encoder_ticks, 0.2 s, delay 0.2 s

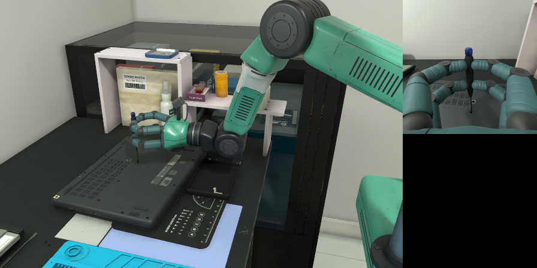R joints -62 65 95 -32 -73 101, 282 699 906, -5 100 1, 100 5 0, 5, tips 18 -11 130, 18 10 131, -18 10 130, -18 -11 129. Torso joints 758. Camera -444 314 1280, 87 24 -44, 27 -96 0
1340,2792,3127,1680,1212,3193,5,18,-11,130,18,10,131,-18,10,130,-18,-11,129,758

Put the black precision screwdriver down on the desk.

1242,2777,3190,2000,1199,3086,0,18,-1,124,18,-10,115,-18,-10,115,-18,8,117,758
